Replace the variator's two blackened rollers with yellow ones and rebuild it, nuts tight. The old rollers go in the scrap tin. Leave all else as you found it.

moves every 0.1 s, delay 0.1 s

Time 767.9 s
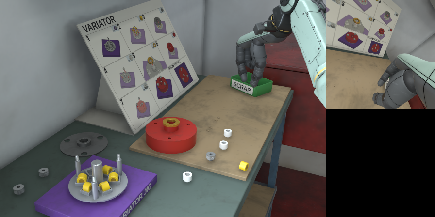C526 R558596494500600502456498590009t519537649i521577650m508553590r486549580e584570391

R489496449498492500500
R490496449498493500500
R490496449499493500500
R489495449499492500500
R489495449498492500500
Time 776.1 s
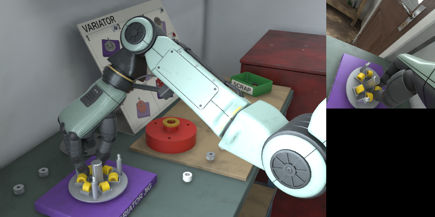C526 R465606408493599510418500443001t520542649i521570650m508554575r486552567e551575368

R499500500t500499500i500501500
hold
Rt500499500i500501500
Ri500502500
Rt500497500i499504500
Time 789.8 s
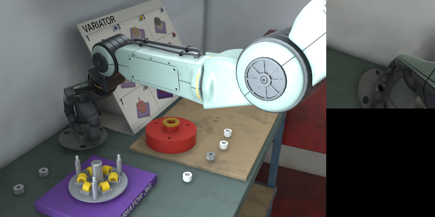C526 R453615452499600501436498577015t523532629i523579631m508554576r486551567e541545375

R500485500500501500500
R501480500
R500475500499501500500
R500471499499501500500
R501466496500502500500
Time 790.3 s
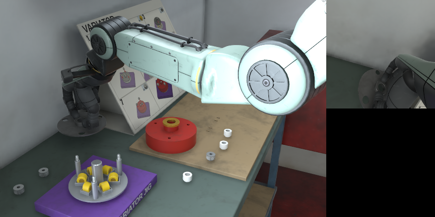C526 R453605452499600501437498578015t523532629i523579631m508554576r486551567e541546374

R503463490500502500500
R507467481499502500500
R511476470499502499500
R513485463499502499500
R513494459499502499500
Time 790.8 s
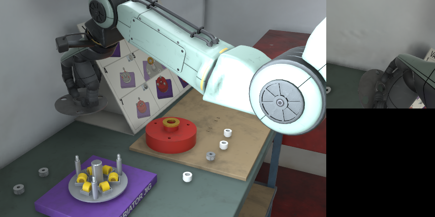C526 R456588441498600501440498580015t523532629i523579631m508554576r486551567e544550369

R514499458499502499500
R515500458499502499500
R514501458
R514501458499502500500
R513504462
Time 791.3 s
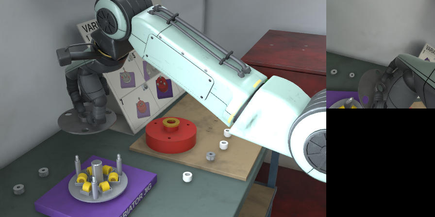C526 R464588419498600501443498582015t523532629i523579631m508554576r486551567e554559355

R512508466499501499500
R510512473499502499500
R506515481
R503517489
R502515495499501500500
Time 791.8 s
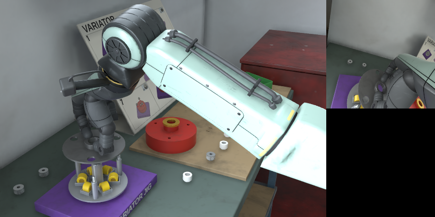C526 R469594404498600500446499584015t523532629i523579631m508554576r486551567e563564345

R501510497
R500504499
hold
hold
hold
R501502500
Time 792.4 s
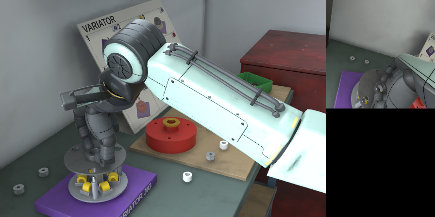C526 R469598403498600499447500585015t523532629i523579631m508554576r486551567e565564344

R501506500500499499500
R501509500
R500511500
R500513500t501518492
R500513500
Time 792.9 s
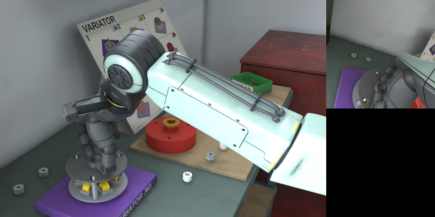C526 R470603403499600499446500584015t523532629i523579631m508554576r486551567e566565344

R500511500
R501509500
R501505500
hold
hold
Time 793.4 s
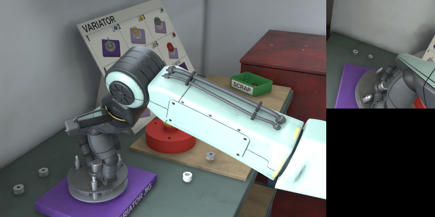C526 R470608403499600499446500584015t523532629i523579631m508554576r486551567e567565344

hold
hold
R500500500
R500501500
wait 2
Rt500509496i501491496
Rt500500501i500499500
Rt500499500i500501500
hold
Rt500499500i500501500
Rt500498500i500501500
R500501500t500494501i499505500m500500501r500500501
Rt500493501i499507500m500499506r500498506
Rt500494500i499507500m500498509
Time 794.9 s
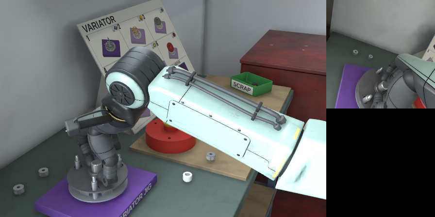C526 R470608403499600499446500584020t522529629i523581630m508554576r486551567e567565343

Rt499496499i499505500m500498509r500499506
R500498500m500500507r500499507
R500491500t500502499i500499500m500500505r500499506
R500481500t501508498i501493498m500500501r500499503
R500473500t501514497i502486496m500500496r500501497
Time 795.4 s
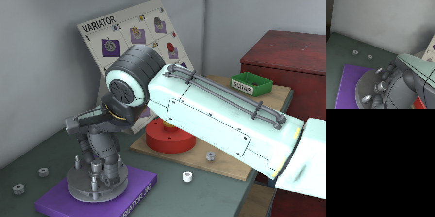C526 R470606403499600499446500584028t522523629i522589630m508552588r487549578e567565344

R500469500t500501501i500500501m500500501r500500501
R500467500
R499470500
R499475500t500497500
R500484500
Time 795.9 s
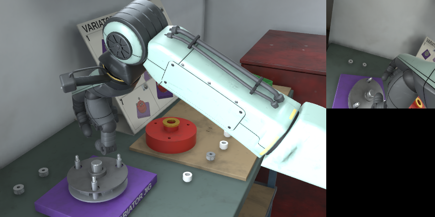C526 R470590403499600500446500584022t522528629i522586631m508552589r487548579e563564345

R500493500
hold
hold
hold
Rt500499502i500501502m500500501
Rt501494510i500509512m499501514
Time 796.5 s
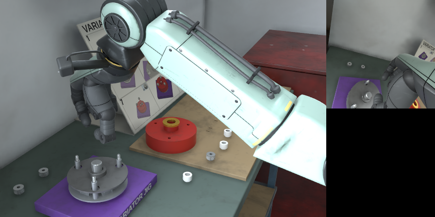C526 R470585403499600499446500584023t522527628i522586631m508552590r487548579e561563346

Rt501480519i501524519m498511537
Rt500471518i505533515m499545554
Rt497469509i508527506m501569544
Rm502561522
Ri504505499m502530503
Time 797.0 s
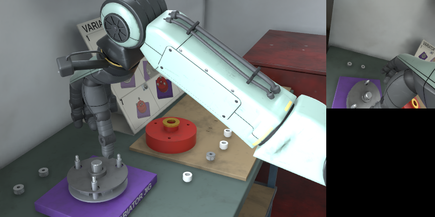C526 R470585403499600499446500584101t521494649i528623650m507605649r487548579e561563346

Rt499496499m501511500
Rm500504500
hold
R505500503t500504501i500497500m500494500
R514500510500498500500t500507501i500494500m500489500
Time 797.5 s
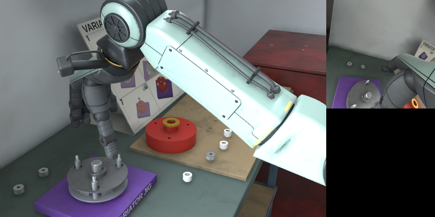C526 R470585403499600499446500584115t520488648i530624650m508625650r487548579e561563346

R521501516500496500500t500510501i501492500m500488500
R524501519500496500500t500511500i501492499m500489500
R525501520500496500500t499511500i500492499m500490500
R525501520500496500500t499510500i500491500m500489500
R525501520500496500500t500510500i500490500m500489500
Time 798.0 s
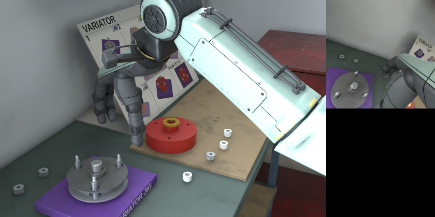C526 R482586412499600499440500580086t519503649i531610650m508607650r487548579e568565347

R526501520500496500500t500511500i500489500m500489500
R525500520501496500500t500510500i500489500m500489500
R525501520501496499500t500509500i500489500m500489500
R525502519500496499500t500509500i500489500m500489500
R525501519500496500500t500509500i500489500m500489500
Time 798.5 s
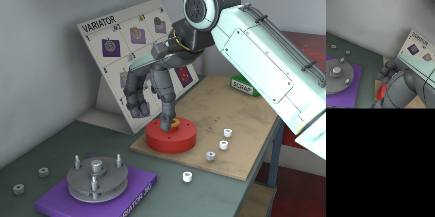C526 R496586423499600500434500575055t519518649i531593650m508590650r487548579e574566348

R525501520500496500500t500509500i500489500m500495500
R525501520500496499500t500510500i500495500m500495500
R525501520500496499500t500509500i500494500m500496500
R525501520500496500500t500504500
R525501519500496500500t500502499i500497499
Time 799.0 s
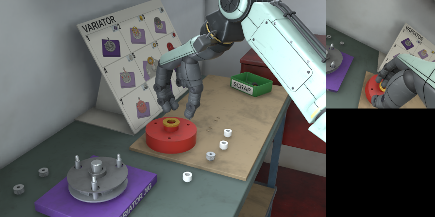C526 R510587434499600499428500569029t519532649i531581650m508580650r487548579e577566351

R526501519501496500500t501510497i499494498m500495498r500500498
R526501520501497499500t500501500i500499500m500501500r500500501
R525501520500496499500i500501501m500501500r500500501
R524501520500496500500
R525501520500496500500
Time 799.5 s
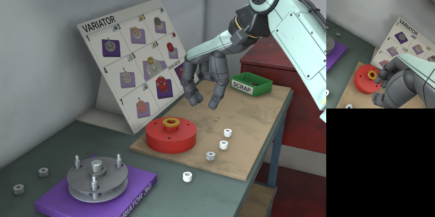C526 R524588445499600500422500563025t519534649i530578650m508578650r487548580e580565356

R525504519500496499500
R524507518500495499500
R521514516500495500500
R518520514501495500500
R513526510501495500500
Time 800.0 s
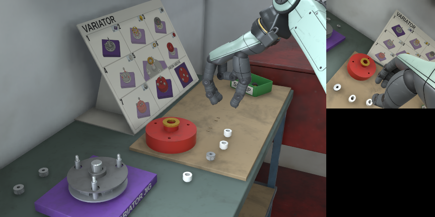C526 R537593455499600499417500556026t519533649i530578650m508579650r487548580e582563363

R507529506500495500500
R503527502500496499500
R501522501501497499500
R501515500501498500500
hold
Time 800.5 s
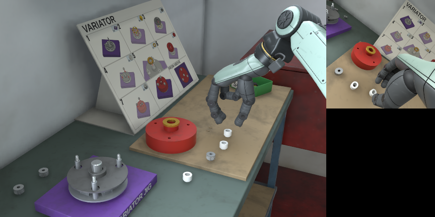C526 R540606457500600500413500549026t519533649i530578650m508579650r487548580e584563364

R500501499
hold
hold
R500503500
R500507500
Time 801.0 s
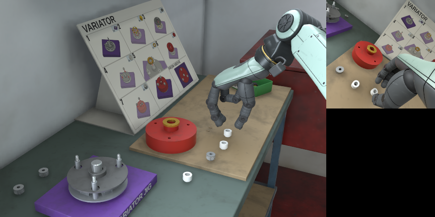C526 R540607457500600500413500548026t519533649i530578650m508579650r487548580e584563363

R500509500
R500510499
R500510499
R499508500
hold
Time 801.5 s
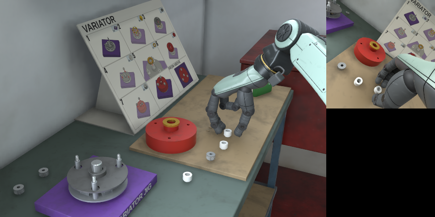C526 R540613457500600500413500548026t519533649i530578650m508579650r487548580e584563363

hold
Rt500502500i500498500m500499500
Rt500506500i500494500m500496500
hold
Rt500505500i500494500m500495500
Rt500505500i500494500m500495500
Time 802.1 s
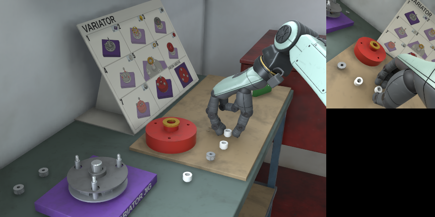C526 R540613457500600500413500548018t519538649i531574650m508576650r487548580e584563363

Rt500505500i500494500
Rt500500499i500494500m500500501
Rt500504498i500498499m500499499r500500499
Rt501509497i499497498m500496498r500500497
Rt501511497r500500496
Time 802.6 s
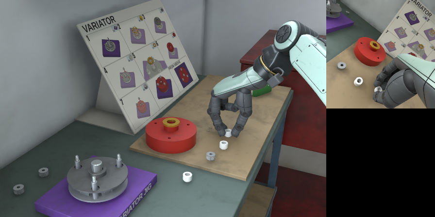C526 R540613457500600500413500548012t519539649i531568651m508573650r487548580e584563363

Ri499496499
Rt501508498i499496498r500500496
Rt501508498i499495498m500496498
Rr500500497
Rt501509498m499495498r500501497
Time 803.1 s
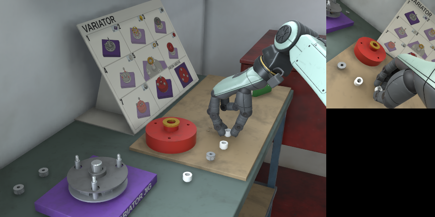C526 R540613457500600500413500548010t520541648i531569650m508572650r487549574e584563363

R500499500r500501497
R500493500t501510497r500501497
R500484500m500495498r500501497
R500472500500497500500
R499463498500493500500r500501498
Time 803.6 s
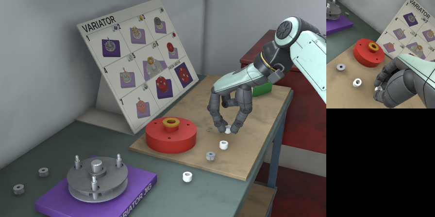C526 R540610457500600500413500549009t520542648i531568650m507572650r487550570e584563363

R492458492499490500500t501510497i499495499m500494498r500502498
R484459485499489500500t501511497
R474471475500489499500i499495498
R466485467499489499500t500511497m500493497
R462494463499489500500
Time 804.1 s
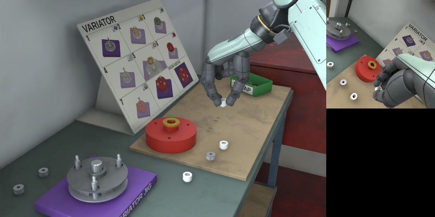C526 R533590451500600501406500533008t520543648i531568650m508572650r487552567e582562366

R461499463499490501500
R462500464499491501500
R462500464499491500500
R462500463499490500500
R462500464500490501500
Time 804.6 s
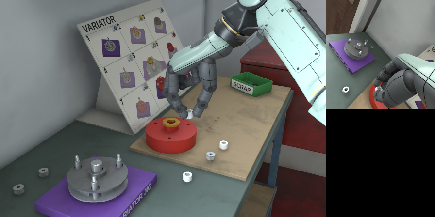C526 R512588431501600500401501515009t520542648i531568649m508572650r487552567e576564360

R462500464500491501500
R462500464499491501500
R462500463499491501500
R462501464500491501500
R463501464500491501500
